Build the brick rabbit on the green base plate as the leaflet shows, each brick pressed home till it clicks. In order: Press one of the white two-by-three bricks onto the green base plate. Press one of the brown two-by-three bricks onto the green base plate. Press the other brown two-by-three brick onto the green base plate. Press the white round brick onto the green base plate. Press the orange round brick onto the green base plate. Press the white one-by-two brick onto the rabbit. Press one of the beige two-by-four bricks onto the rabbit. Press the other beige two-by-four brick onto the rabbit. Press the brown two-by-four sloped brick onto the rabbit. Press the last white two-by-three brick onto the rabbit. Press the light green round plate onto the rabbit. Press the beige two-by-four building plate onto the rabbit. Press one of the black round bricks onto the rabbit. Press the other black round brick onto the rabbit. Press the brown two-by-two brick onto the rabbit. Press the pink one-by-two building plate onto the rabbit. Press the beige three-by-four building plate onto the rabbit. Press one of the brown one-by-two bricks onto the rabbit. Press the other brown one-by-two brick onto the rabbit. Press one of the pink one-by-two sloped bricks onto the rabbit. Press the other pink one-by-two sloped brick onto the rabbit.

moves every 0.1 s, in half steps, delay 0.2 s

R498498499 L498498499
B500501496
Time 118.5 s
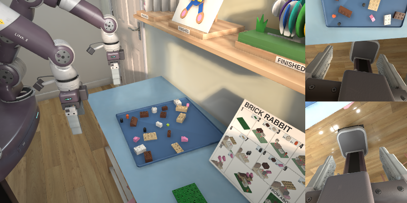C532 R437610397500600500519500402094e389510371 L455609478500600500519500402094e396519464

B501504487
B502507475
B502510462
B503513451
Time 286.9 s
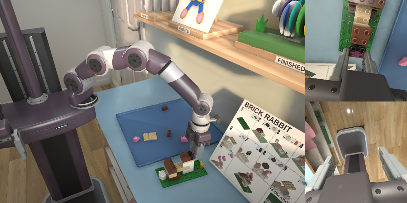C532 R385625371500600500410500456094e347526411 L536667417494600498467500595031e486570439

L497512503
hold
hold
L497504500
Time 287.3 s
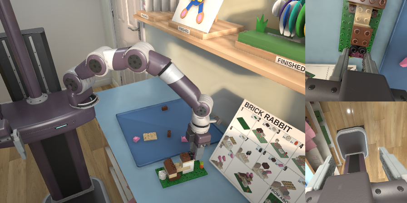C532 R384625371500600500410500456094e347526411 L536668417494600498467500595031e487571439

L497500500
L497498500
L496498502500500500511
hold
hold
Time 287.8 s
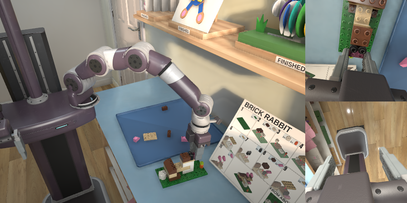C532 R385625371500600500410500456094e347526411 L536668417494600498467500595031e486571439

L499496502
hold
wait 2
L497482500
L496468505500498500500
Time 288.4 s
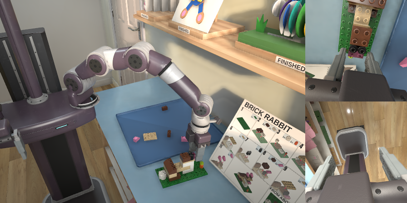C532 R385625371500600500410500456094e347526411 L536668417494600498467500595042e487571439

L491464526501486498500
L483468551501472498500
L474486572501458498500
L465508586504448498500
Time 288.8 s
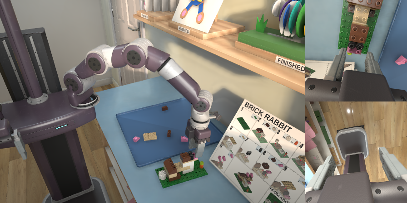C532 R385625371500600500410500456094e347526411 L535663420494600498463500593042e485567440

Re501502498 L455518588506444499500e492466540
L444518583503444500529
L431518573504444498500
L423518564504446498500
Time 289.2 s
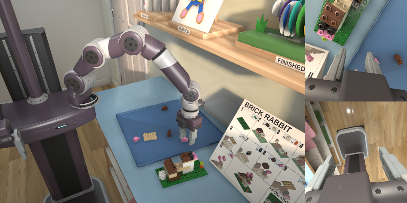C532 R385625371500600500410500456094e347526411 L528663437496600498432499574042e482558449

L419518560503446500500
L419518560503446500500
L420518558503446500500
L419518557503446500500
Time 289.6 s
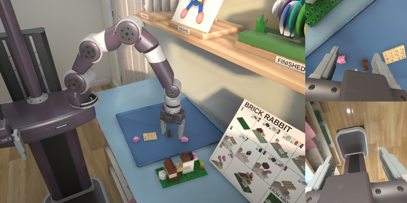C532 R385625371500600500410500456094e347526411 L512668451498600499408499540071e477552457

L423518555503450497500
L431516549503456497500
L452516533500470500500
L475518518502484501500
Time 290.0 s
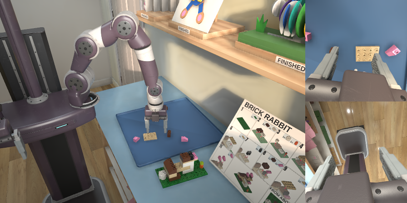C532 R385625371500600500410500456094e347526411 L495672463500600500400500500071e473549464

L489512507502494501500
hold
hold
hold
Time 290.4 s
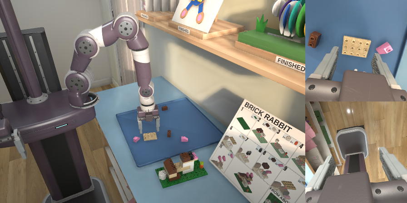C532 R385625371500600500410500456094e347526411 L488676468500600500401500485071e474551467

L500508500
L500520500
L498532499
L497536500
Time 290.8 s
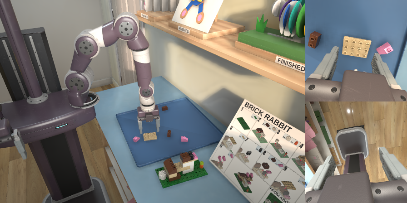C532 R385625371500600500410500456094e347526411 L488677468500600500401500485071e474552467

L499528502
L497514500
hold
hold
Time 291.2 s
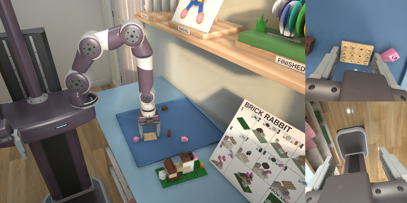C532 R385625371500600500410500456094e347526411 L488684468500600500401500485071e479558467

hold
L497500500500500500460
L497500500500500500460
L500498500500500500460
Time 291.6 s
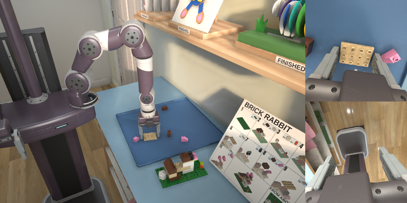C532 R385625371500600500410500456094e347526411 L488685468500600500401500485071e479559467

L500498500500500500490
L497498500500500500490
L497498500501500498490
hold
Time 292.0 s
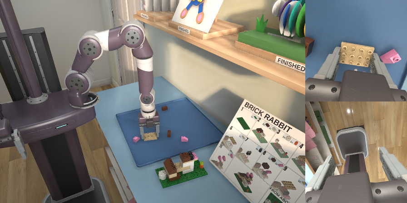C532 R385625371500600500410500456094e347526411 L488685468500600500401500485063e479559467

hold
L497498500500500500500
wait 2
L498484499
Re500502500 L500466497e497470497
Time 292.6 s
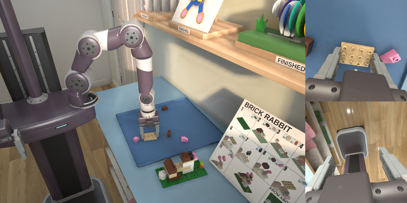C532 R385625371500600500410500456094e347526411 L488685468500600500401500485063e478559467

L507444488500508500500e481452492
Re500502500 L518432476500520500500e467444480
L530432455500536500500
L541440438500550500500
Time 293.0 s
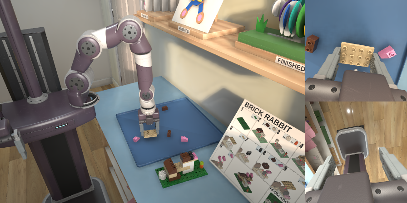C532 R385625371500600500410500456094e347526411 L489678467500600500401500487063e476553466

L549444429499556502500
L550448427499558502500
L551454426500558500500
L553462421498558499500
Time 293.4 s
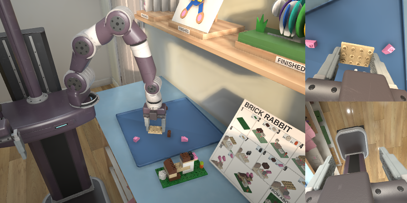C532 R385625371500600500410500456094e347526411 L498665455500600501402500521063e469544458

L555472418497558500500
L556484417497560500500
L556496417498560499500
L557504420498556499500
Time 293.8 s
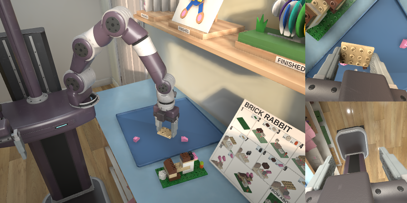C532 R385625371500600500410500456094e347526411 L509656439500600501420500560063e470544450

L553510424498552499500
L548512430498548499500
L533514452498534499500
L516516474498518499500
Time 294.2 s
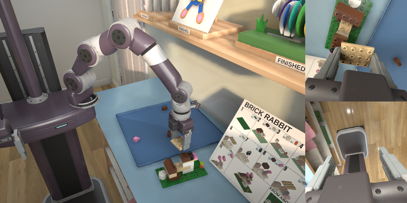C532 R385625371500600500410500456094e347526411 L522657421499600501452499588063e476553441

L505510491
L498502499498502499500
hold
hold
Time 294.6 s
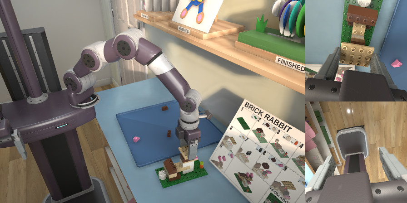C532 R385625371500600500410500456094e346526412 L527660414500600500468500595063e479559437

L499502502
L499506502
L497506500
hold
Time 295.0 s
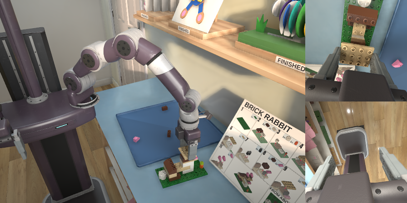C532 R385625371500600500410500456094e347526411 L527661414500600500468500595063e479559437

hold
L499496502
L499498502
L499506502
L497516503
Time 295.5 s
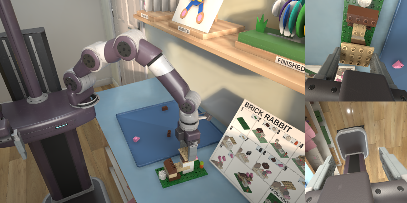C532 R385625371500600500410500456094e347526411 L527662414500600500468500595063e480559437

L499518502
L497522500501500498500
L497524500
L497530500
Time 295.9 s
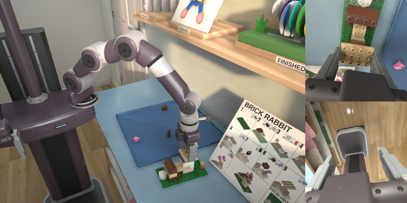C532 R384625371500600500410500456094e347526411 L527663414500600500468501595063e480561436

hold
hold
hold
L497516500
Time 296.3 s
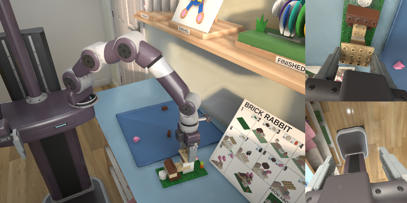C532 R384625371500600500410500456094e347526411 L527663414500600500468500595063e481561436

L499502502
L499498502
L497498500500500500511
hold
hold
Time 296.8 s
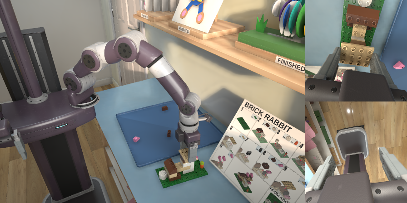C532 R385625371500600500410500456094e347526411 L528663414501600500468500595063e480560436

hold
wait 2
L499484502
L496468507500496500500
L489462532500484500500
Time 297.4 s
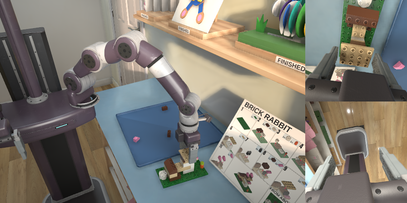C532 R385625371500600500410500456094e347526412 L527663414500600500468500595074e480560436

L483464561500470500500
L478474583500460500500
L474484593500452500500
L473498598500448500500
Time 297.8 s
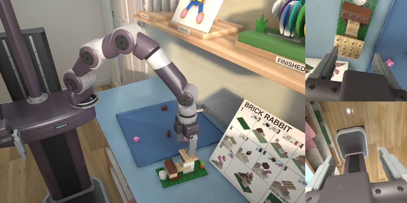C532 R385625371500600500410500456094e347526412 L526656421501600500457500590074e477554441

L472512599502448501460
L473526595502448501460
L474538590502448501460
L474550585502450501489
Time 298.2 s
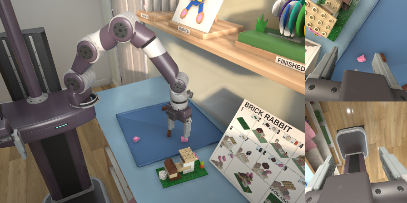C532 R385625371500600500410500456094e347526411 L520656442501600500427501569072e474548452

L476556582501450498500
L478556576501452498500
L479552569502458501500
L484540547502472501500
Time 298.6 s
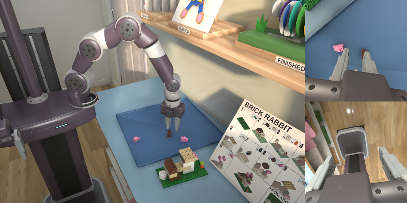C532 R385625371500600500410500456094e347526411 L515666460500600500407500536030e477551462

L491530524501486498500
L495516509501494498500
hold
hold
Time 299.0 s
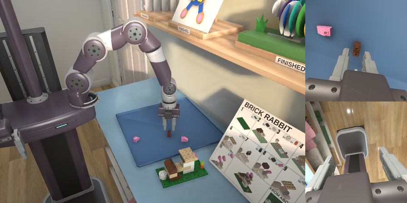C532 R385625371500600500410500456094e347526411 L512676470500600500401500515030e481557468

hold
L497508500
L497518500
L498524499
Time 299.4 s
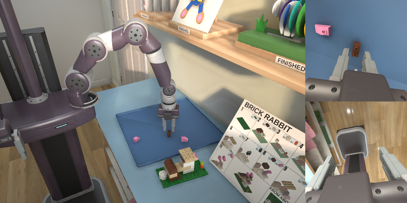C532 R385625371500600500410500456094e347526411 L512677470500600500401500514030e481557468

L498526499
L497520500
L499510502
hold
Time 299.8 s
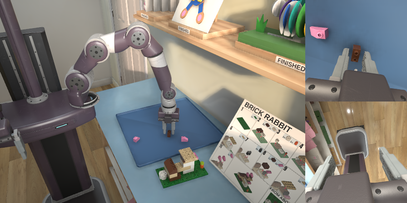C532 R385625371500600500410500456094e347526411 L512682470500600500401500514030e484561468

hold
L498498499500500500470
hold
L497498500
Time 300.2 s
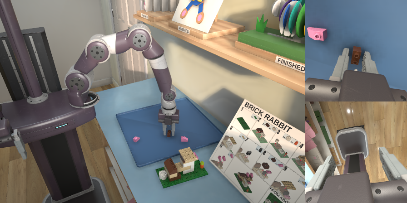C532 R385625371500600500410500456094e347526411 L512683470500600500401500514030e485562468

hold
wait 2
L500482500
L500462497500502500500
L502444478500514500500
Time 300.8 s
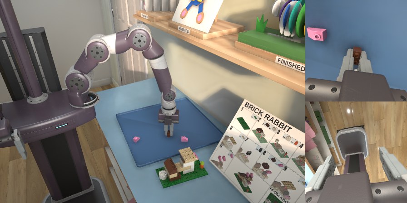C532 R385625371500600500410500456094e347526411 L512683470500600500401500514014e485562468

L507436454500528500500
L515442426500544500500
L519456409500556500500
L521464400499560502500
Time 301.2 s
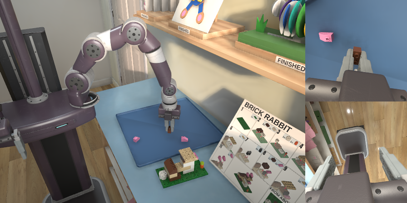C532 R385625371500600500410500456094e347526411 L513673465500600501403500525014e480555465

L522464399497562500500
L519462399497562500500
L518464400497562500500
L518466403498560499500
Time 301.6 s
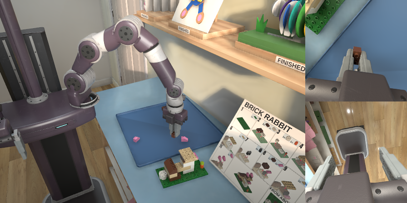C532 R385625371500600500410500456094e347526411 L518664445500600501423500564014e477552453

L519470412498554499500
L513484438499540502500
L505500465499522502500
L502504486498510499500
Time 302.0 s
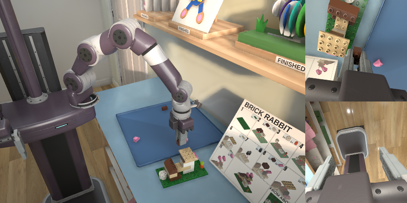C532 R385625371500600500410500456094e347526411 L523657424501600501458500591014e476552442

hold
hold
hold
L497504500
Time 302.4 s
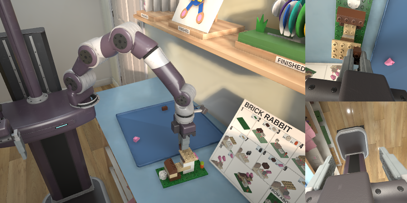C532 R385625371500600500410500456094e347526412 L524657419500600500468500595014e476554440

L497508500
L499504502
hold
hold
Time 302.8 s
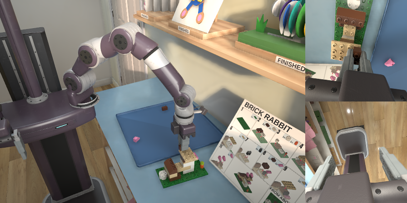C532 R385625371500600500410500456094e347526411 L524659419500600500468500595014e477555440

L497498500501498498500
hold
L497498500500500500500
hold
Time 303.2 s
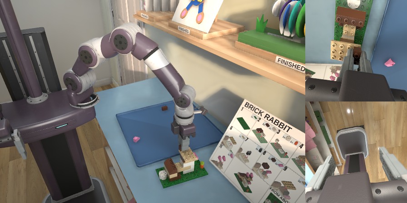C532 R385625371500600500410500456094e347526412 L524659419501600500467500595014e477555439

hold
L499504502
L500510503
L499512502
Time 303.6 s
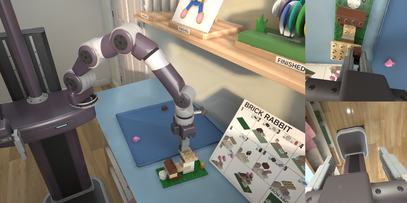C532 R385625371500600500410500456094e347526411 L524659419501600500467500595014e477555439

L497512500
hold
hold
hold
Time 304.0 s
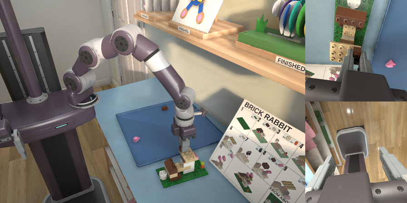C532 R385625371500600500410500456094e347526411 L524660419501600500468500595014e478556439

L497504500
L499500502
L499498502
L497498500500500500512
L496498502
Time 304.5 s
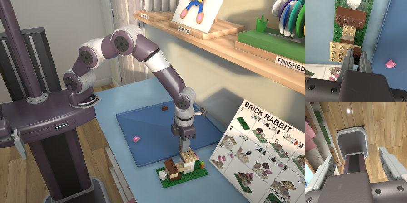C532 R385625371500600500410500456094e347526411 L524660419501600500467500595014e477556439

hold
hold
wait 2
L497482500
L498466506500498500500
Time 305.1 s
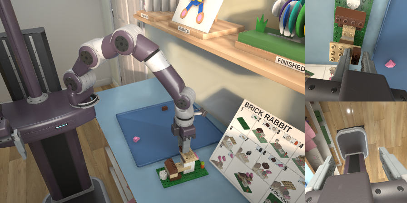C532 R385625371500600500410500456094e347526411 L524660419501600500468500595026e477556439

L493456530500488500500
L490458559499476502500
L489472585499466502500
L486488601500460500500
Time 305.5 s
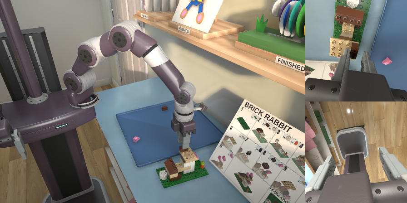C532 R385625371500600500410500456094e347526412 L523655422501600500464500593026e475552442

L484496607500456500500
L484496607502456501519
L484498607503456500500
L481504607503456500500
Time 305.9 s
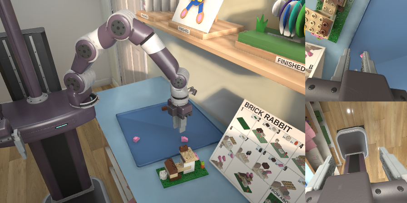C532 R385625371500600500410500456094e347526411 L521651442500600499439501579026e472546453

L484508607502456501500
L484512607502456501500
L483518605503456500500
L484524604501456498500
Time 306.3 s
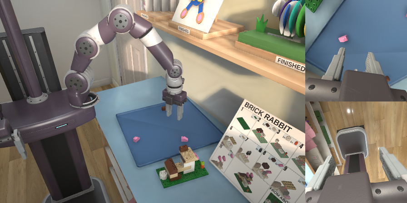C532 R385625371500600500410500456094e347526411 L517652465500600499417500555045e471544465

L485528602501454498500
L485532602502456501500
L485538599502456501500
L485542599503456500500
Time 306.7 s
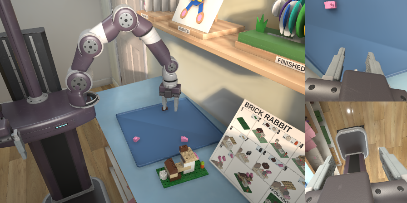C532 R385625371500600500410500456094e347526411 L514657487501600499403501524045e472546477

L485542599503456500500
L485540597503456500500
L486540592503458500500
L486538585503462500500
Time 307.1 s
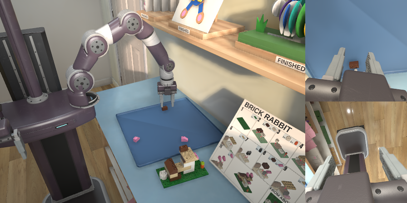C532 R385625371500600500410500456094e347526411 L511666509500600499400500492045e474554491

L491532560501474498500
L494526532501486498500
L498514512
L500504503503498500500
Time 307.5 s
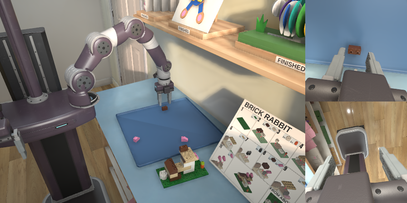C532 R385625371500600500410500456094e347526411 L508674526500600499406500466045e474562502

hold
hold
L498498499500500500500
hold
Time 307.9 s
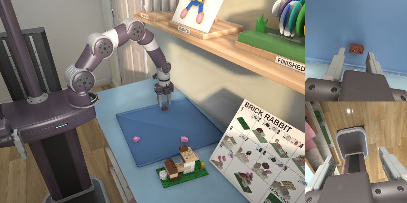C532 R385625371500600500410500456094e347526411 L508676528500600500407500463045e474564503

L498504499
L498512499
L497522497
L497528497
L500524497
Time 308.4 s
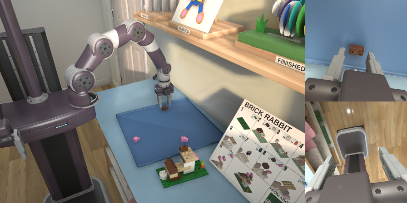C532 R385625371500600500410500456094e347526411 L508678528500600500407500463045e475565504

L500514497
L498504499
hold
L497498500498500499460
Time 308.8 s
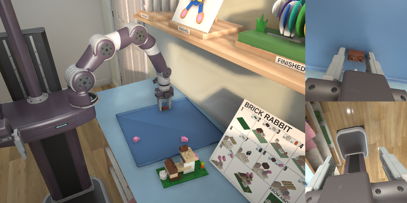C532 R385625371500600500410500456094e347526411 L508683527500600500407500463045e476569505

L498498499500500500460
L498498499500500500469
hold
hold
